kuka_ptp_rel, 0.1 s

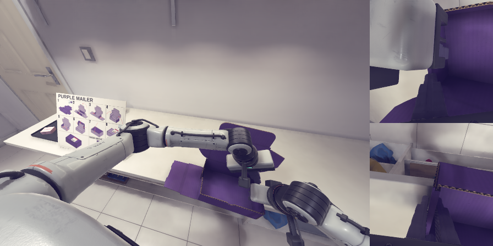R joints 46 38 -67 119 36 -86 59, 456 -116 28, 41 9 -91, -20 98 1, 13. L joints 67 14 -79 93 59 -66 91, 490 -104 83, 27 -44 -86, -16 85 -49, 0. Torso joints 369. Base. Head 26 38. Camera 144 39 551, 71 34 -61, 44 -90 0

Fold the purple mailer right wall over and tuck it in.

R: GRIP(11.1)
L: PTP_REL {A1 -0.03, A2 0.19, A3 0.02, A4 0.21, A5 0.00, A6 -0.02, A7 0.00}
L: GRIP(0.2)
